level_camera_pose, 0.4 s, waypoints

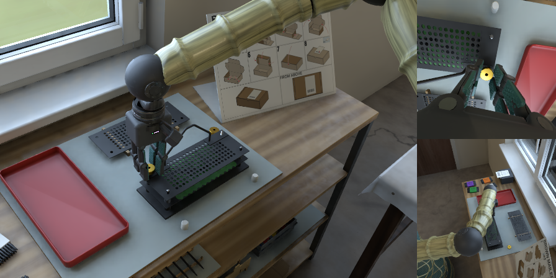R -67 701 691, 1 100 0, -84 1 -55, 24. Base. Camera 798, 6 66 75, 100 -9 0
R483675423501600500416501445024 B500500500

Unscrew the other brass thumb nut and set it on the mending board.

R483675423500600500458500409014
